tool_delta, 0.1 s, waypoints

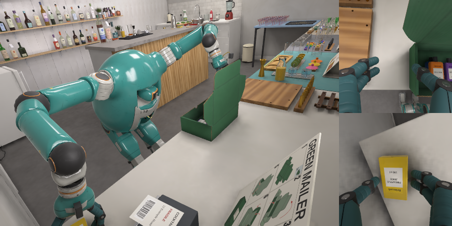R -291 502 317, -15 98 -12, 79 19 58, 62, tips 0 -41 146, 12 38 146, -12 38 146. L 265 380 982, 36 87 -34, -67 -2 -74, 65, tips 0 41 145, 12 -41 147, -12 -40 147. Base. Camera 1326, -5 47 88, 99 11 0

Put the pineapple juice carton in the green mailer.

R500498506502501500480t500510500i500489501m500489501 L501501500500500500501t500500500i500500500m500500500 B500500500
